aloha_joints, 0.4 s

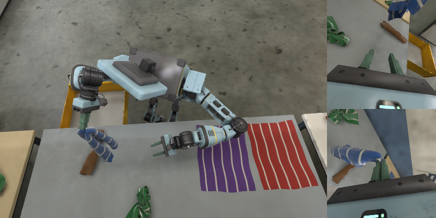R joints 159 17 -63 75 66 -106 -38, 578 -110 1317, 80 -1 -60, 60 -2 80, 3. L joints 115 66 -69 126 96 -42 10, 508 145 984, 43 -76 -49, -80 -57 18, 43. Torso joints 298. Base. Camera 707 327 2000, -41 -20 -89, -34 94 -5
[2.004, 1.157, -1.200, 2.199, 1.672, -0.730, 0.180, 0.39, 2.774, 0.292, -1.092, 1.309, 1.154, -1.848, -0.667, 0.02, 0.298, 0.000, 0.000, 0.000]

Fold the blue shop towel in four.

[1.920, 1.072, -1.169, 2.117, 1.841, -0.567, -0.189, 0.39, 2.749, 0.299, -1.091, 1.334, 1.161, -1.850, -0.653, 0.00, 0.296, 0.000, 0.000, 0.000]
